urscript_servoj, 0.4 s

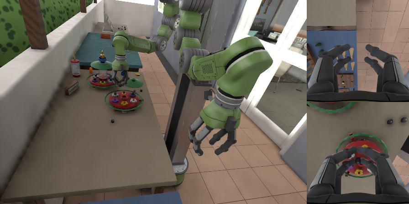R joints -36 -23 50 77 131 132 -22, 362 9 124, 0 -1 -100, -98 -18 0, 0, tips 19 -9 144, 18 6 143, -18 14 146, -18 -14 146. L joints 83 1 63 53 70 -160 -15, 134 655 269, 0 0 -100, -100 3 0, 36, tips 18 26 146, 18 -26 146, -18 -26 146, -18 26 146. Torso joints 838. Base. Camera 390 944 611, -22 -81 -54, -97 18 13
servoj([-0.6338, -0.3958, 0.8683, 1.3467, 2.2948, 2.2981, -0.3907]) # right
rq_move(255) # right
set_thumb([0.019, -0.009, 0.144]) # right
set_index([0.018, 0.006, 0.143]) # right
set_middle([-0.018, 0.014, 0.146]) # right
set_ring([-0.018, -0.014, 0.146]) # right
servoj([1.4555, 0.0220, 1.0945, 0.9266, 1.2297, -2.7912, -0.2566]) # left
rq_move(183) # left
set_thumb([0.018, 0.026, 0.146]) # left
set_index([0.018, -0.026, 0.146]) # left
set_middle([-0.018, -0.026, 0.146]) # left
set_ring([-0.018, 0.026, 0.146]) # left
set_torso([0.838])
set_base([0.000, 0.000, 0.0000])

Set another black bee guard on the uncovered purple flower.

servoj([-0.7204, -0.1441, 0.7547, 1.1943, 2.3204, 2.2712, -0.1254]) # right
set_thumb([0.019, -0.004, 0.142]) # right
set_index([0.018, -0.002, 0.139]) # right
set_middle([-0.018, -0.002, 0.139]) # right
set_ring([-0.018, 0.002, 0.139]) # right
servoj([1.4556, 0.0191, 1.0984, 0.9258, 1.2317, -2.7929, -0.2550]) # left
rq_move(182) # left
set_index([0.018, -0.026, 0.147]) # left
set_middle([-0.018, -0.026, 0.147]) # left
set_ring([-0.018, 0.026, 0.147]) # left
